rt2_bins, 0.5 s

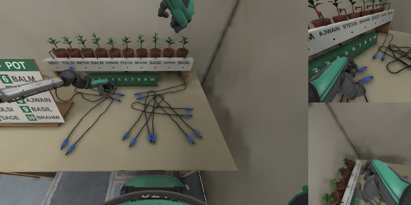R 592 -56 391, 73 28 -63, 9 -94 -32, 14, tips 17 27 106, 17 68 108, 6 43 74, -10 40 66, -21 39 60. L 568 242 39, -19 -45 -87, -92 38 0, 14, tips 17 -27 106, 17 -67 107, 7 -44 74, -10 -40 66, -22 -39 60. Base. Head 0 43. Camera 136 0 490, 64 0 -77, 0 -100 0

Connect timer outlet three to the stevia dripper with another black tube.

0 128 128 128 128 128 128 217 128 128 128 128 128 128 128 128 128 128 128 128 128 128 128 116 116 106 130 126 128 219 128 128 128 128 128 128 128 128 128 128 128 128 128 128 128 128 128 128 128 128
